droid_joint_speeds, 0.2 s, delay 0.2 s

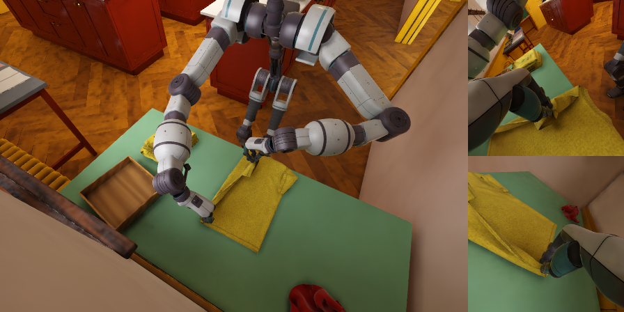R joints 92 6 -68 41 95 -68 -65, 881 98 53, 0 0 -100, 0 100 0, 0, tips 21 48 154, 31 65 156, 6 63 154. L joints 74 61 -62 119 95 -64 -42, 547 164 109, 0 0 -100, 0 100 0, 0, tips 20 -49 154, 31 -62 155, 6 -60 155. Torso joints 486. Base. Camera 1131 350 974, -51 -26 -82, -48 88 2

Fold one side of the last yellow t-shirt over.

[-0.01, -0.02, 0.00, -0.03, -0.01, 0.01, -0.01, 1.00, 0.000, 0.000, 0.000, 0.000, 0.000, 0.000, 0.000, 0.000, 0.000, -0.12, 0.08, 0.00, -0.09, 0.05, 0.07, -0.22, 1.00, 0.000, 0.000, 0.000, 0.000, 0.000, 0.000, 0.000, 0.000, 0.000, 0.000, 0.000, 0.000, 0.00]
